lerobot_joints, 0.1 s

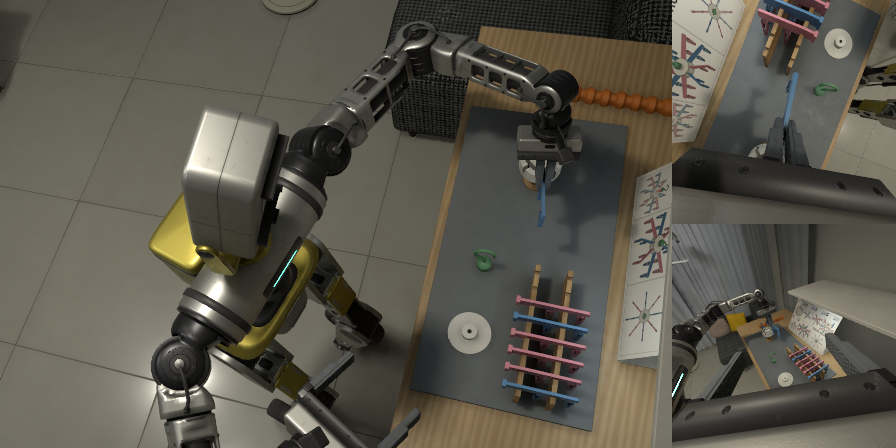R joints 70 49 -18 115 -65 74 -12, 374 -117 512, 23 93 -29, 97 -21 10, 110. L joints 41 82 -30 95 -78 89 -55, 409 424 209, 15 -32 -94, -91 -41 0, 5. Torso joints 465. Base. Camera 543 -226 1443, -33 28 -90, 85 50 -16
{"right_j1.pos": 70.3, "right_j2.pos": 48.7, "right_j3.pos": -17.6, "right_j4.pos": 114.9, "right_j5.pos": -64.6, "right_j6.pos": 74.2, "right_j7.pos": -12.0, "right_grip.pos": 100, "left_j1.pos": 40.7, "left_j2.pos": 82.0, "left_j3.pos": -30.4, "left_j4.pos": 94.9, "left_j5.pos": -78.0, "left_j6.pos": 89.3, "left_j7.pos": -54.9, "left_grip.pos": 4, "t1.pos": 465.0, "forward.pos": 0.0, "left.pos": 0.0, "turn_left.pos": 0.0}

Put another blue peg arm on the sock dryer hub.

{"right_j1.pos": 70.3, "right_j2.pos": 48.7, "right_j3.pos": -17.6, "right_j4.pos": 114.9, "right_j5.pos": -64.6, "right_j6.pos": 74.2, "right_j7.pos": -12.0, "right_grip.pos": 100, "left_j1.pos": 35.7, "left_j2.pos": 82.9, "left_j3.pos": -32.5, "left_j4.pos": 92.1, "left_j5.pos": -77.1, "left_j6.pos": 86.2, "left_j7.pos": -67.9, "left_grip.pos": 0, "t1.pos": 465.0, "forward.pos": 0.0, "left.pos": 0.0, "turn_left.pos": 0.0}
